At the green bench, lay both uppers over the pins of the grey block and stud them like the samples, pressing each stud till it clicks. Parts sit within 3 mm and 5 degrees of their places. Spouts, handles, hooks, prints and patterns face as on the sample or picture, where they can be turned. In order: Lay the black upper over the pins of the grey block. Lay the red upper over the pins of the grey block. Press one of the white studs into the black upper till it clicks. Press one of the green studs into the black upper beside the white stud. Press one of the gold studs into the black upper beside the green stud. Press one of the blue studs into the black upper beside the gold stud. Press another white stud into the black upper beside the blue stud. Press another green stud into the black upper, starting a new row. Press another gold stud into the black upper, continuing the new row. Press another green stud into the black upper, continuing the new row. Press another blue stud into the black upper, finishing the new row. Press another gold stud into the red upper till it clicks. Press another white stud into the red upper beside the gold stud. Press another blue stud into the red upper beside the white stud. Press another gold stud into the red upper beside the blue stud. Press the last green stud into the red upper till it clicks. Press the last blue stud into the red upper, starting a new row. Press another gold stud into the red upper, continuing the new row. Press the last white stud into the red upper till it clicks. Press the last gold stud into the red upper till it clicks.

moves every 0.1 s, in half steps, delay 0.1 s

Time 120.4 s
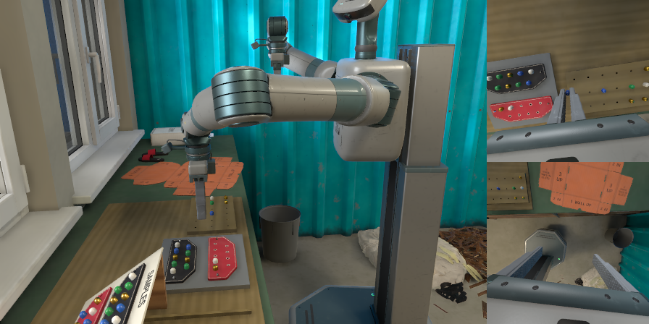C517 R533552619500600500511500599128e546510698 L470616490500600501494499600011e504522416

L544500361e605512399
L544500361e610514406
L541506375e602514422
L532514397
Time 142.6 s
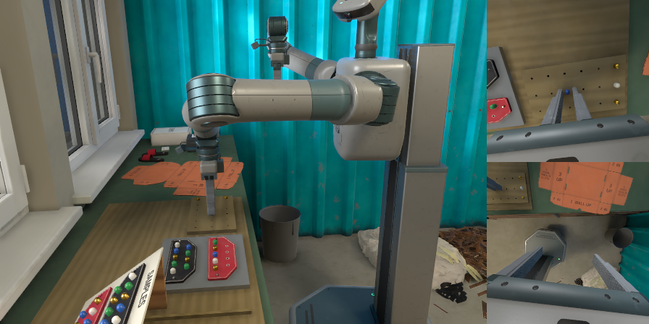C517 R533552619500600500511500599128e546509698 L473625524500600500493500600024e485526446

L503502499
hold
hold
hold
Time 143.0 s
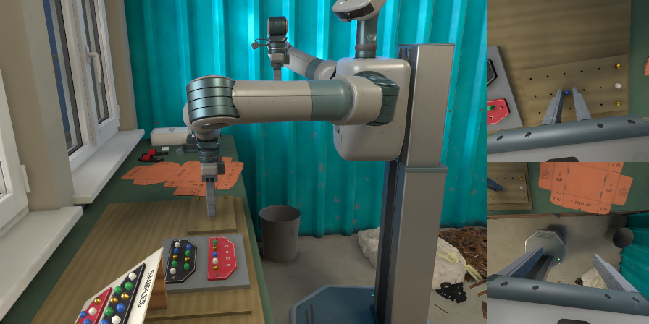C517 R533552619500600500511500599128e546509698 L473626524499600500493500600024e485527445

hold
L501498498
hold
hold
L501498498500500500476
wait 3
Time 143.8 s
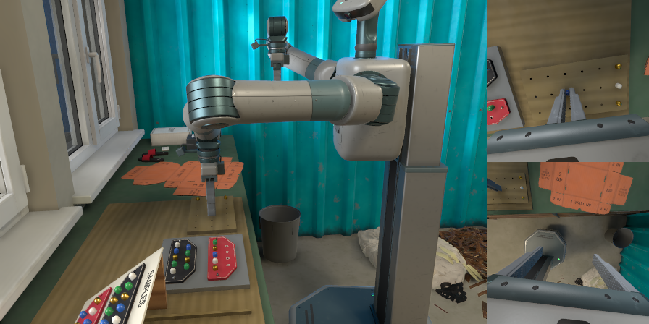C517 R533552619500600500511500599128e546509698 L473626523500600500493500600011e485527445

L503484495
L505458491
L509442469
L515444436
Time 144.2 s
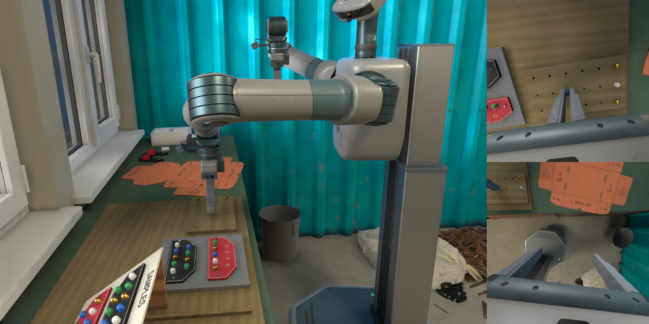C517 R533552619500600500511500599128e546509698 L473621522499600500493500600011e486524443

L521460401e554476402
L527478375e569486389
L529490362e582496378
L530498361e591506378
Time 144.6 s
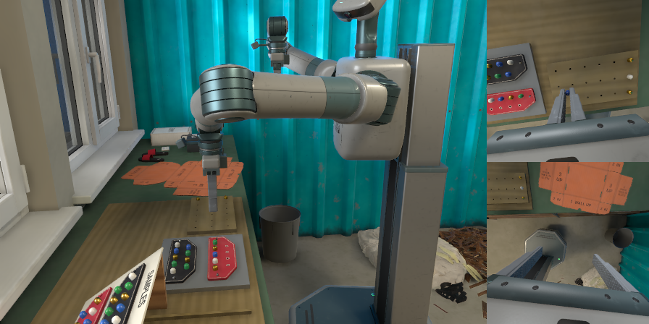C517 R533552619500600500511500599128e546509698 L476616506499600500493500600011e494521430

L530498361e599510384
L530500361e608514389
L530500361e612518398
L530498361e618518405
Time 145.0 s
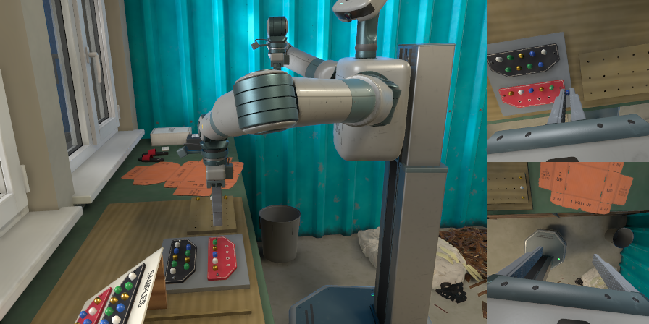C517 R533552619500600500511500599128e546510698 L482616480499600501493499600011e516523405

L530500361
L530500361
L527506375
L524514395
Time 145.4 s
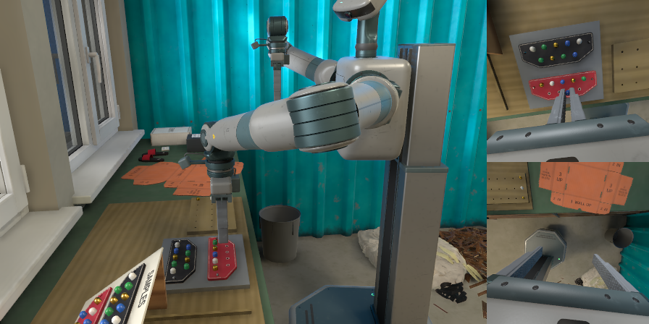C517 R533552619500600500511500599128e546509698 L486616459499600501493499600011e532526394

L516518429
L510516462
hold
L501504498
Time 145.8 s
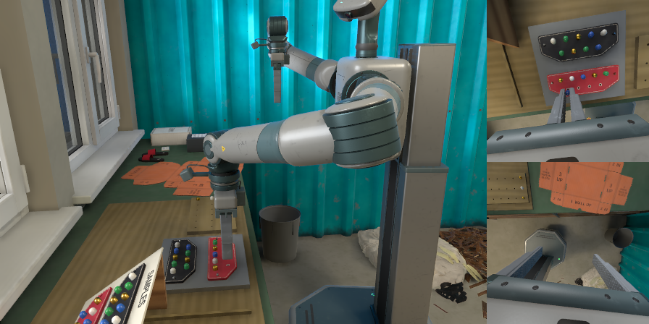C517 R533552619500600500511500599128e546509698 L488619447500600500493500600011e545531387

hold
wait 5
L501496503
hold
hold
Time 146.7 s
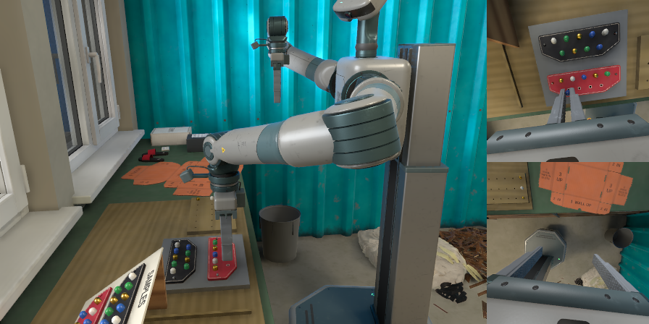C517 R533552619500600500511500599128e546509698 L488620447500600500493500600011e545531387

hold
L504510502
L504522502
L504526502
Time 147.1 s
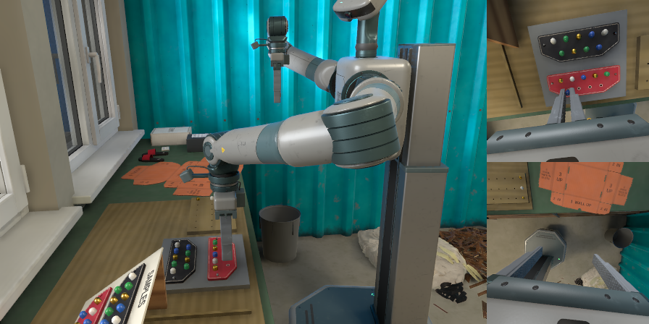C517 R533552619500600500511500599128e546509698 L488620447500600500493500600011e545531387

L504522502
L504520500
L503520499
L503526499
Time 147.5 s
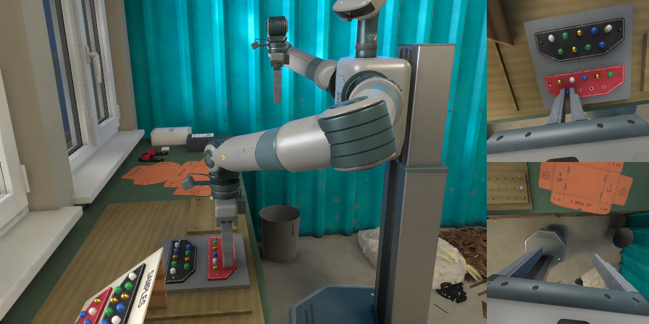C517 R533551619500600500511500599128e546509698 L488625448499600500493500600011e544532388

L504534497
L506534496501500498500
L506532496
hold
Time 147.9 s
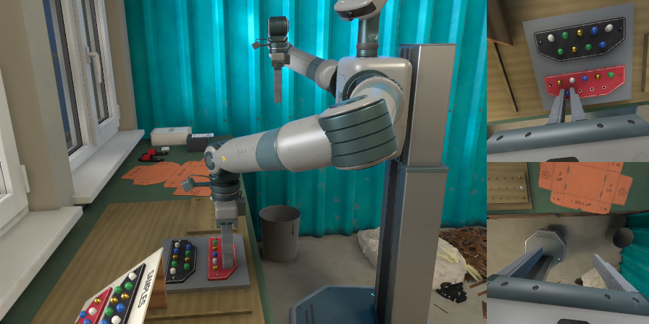C517 R534552619500600500510500599128e546509698 L488625448499600500493500600011e543532388

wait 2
L505518498
L503506499
L502502501
L502498501500500500510
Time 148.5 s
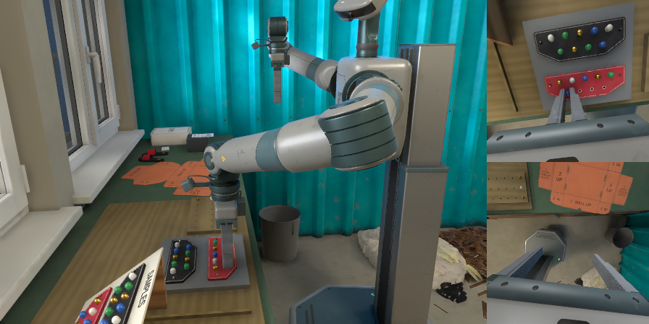C517 R533552619500600500511500599128e546510698 L488625448500600500493500600011e543532388

L502498501500500500509
hold
hold
L504494502
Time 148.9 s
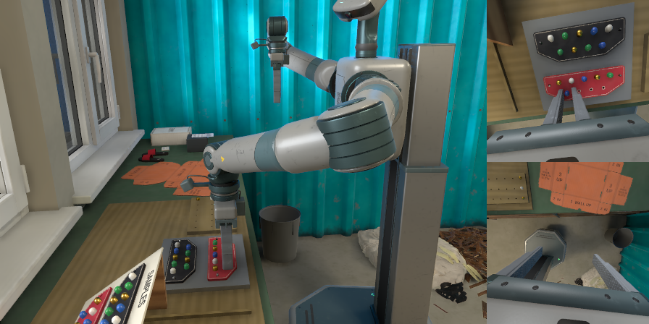C517 R533552619500600500511500599128e546509698 L488625448500600500493500600020e543532388

L502476505
L499456515500500500504
L488452546
L479460581
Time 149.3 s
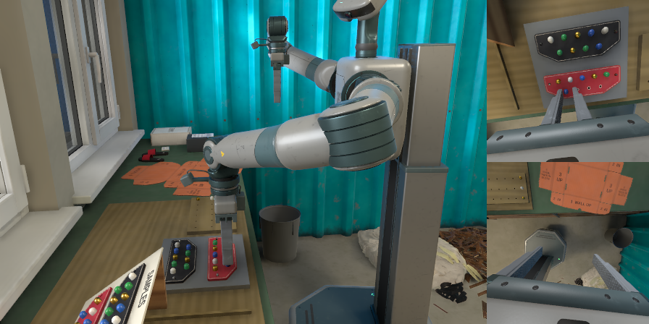C517 R533551619500600500511500599128e546509698 L488621449500600500493500600024e544532388

L470478613500500500500e387468559
L466488629e373468574
L466496633e372472585
L465496635e378480591
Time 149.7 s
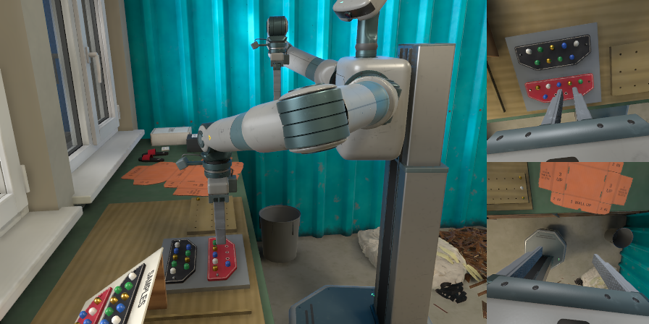C517 R533552619500600500511500599128e546509698 L483617467500600500493500600024e528527396

L466498633e382482600
L465498635
L465498635
L465500635
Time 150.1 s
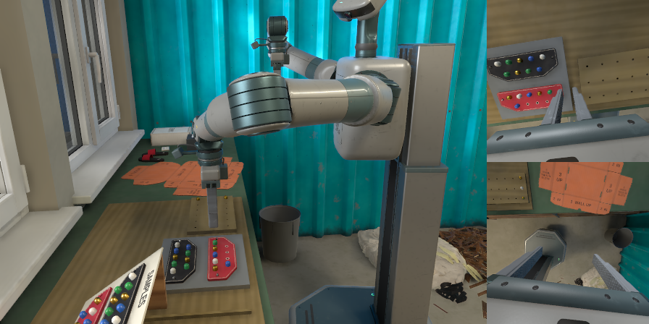C517 R533551619500600500511500599128e546509698 L476617493500600500493500600024e503523417

L465498635
L465498635e422500619
L464498634e429494628
L464498632
